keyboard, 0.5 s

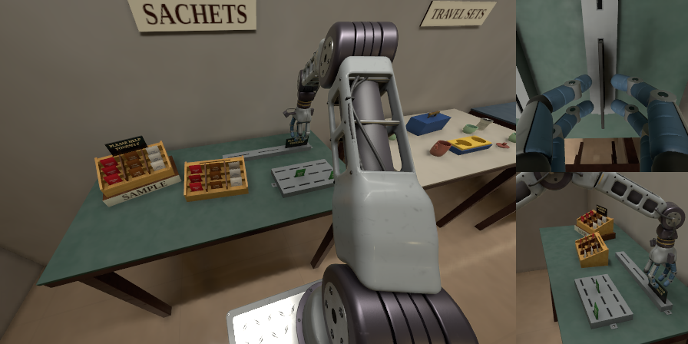R 198 446 744, 0 100 0, -26 0 96, 22, tips 19 -19 146, 18 19 146, -18 19 147, -18 -19 146. Camera 527, 0 68 74, 100 0 0

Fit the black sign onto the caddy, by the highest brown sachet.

> f7 x6 thumb 0 4 0 index 0 -4 0 middle 0 -5 -1 ring 0 4 0
